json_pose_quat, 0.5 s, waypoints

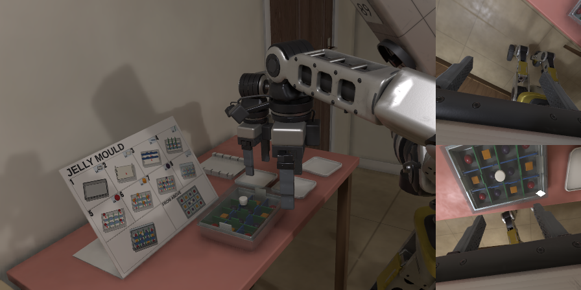R 417 -37 195, -1 0 -100, -27 -96 0, 80. L 288 282 315, 0 0 -100, 0 -100 0, 110. Base. Camera 211 890 647, 29 -88 -38, -96 -28 -8
{"right": {"position": [0.417, -0.037, 0.195], "rotation": [0.001, 0.991, -0.136, -0.002], "gripper": 0.080}, "left": {"position": [0.288, 0.282, 0.315], "rotation": [0.000, 1.000, 0.000, 0.000], "gripper": 0.110}, "base": [0.000, 0.000, 0.000]}

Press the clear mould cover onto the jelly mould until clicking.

{"right": {"position": [0.406, -0.036, 0.196], "rotation": [0.002, 0.991, -0.137, -0.004]}}
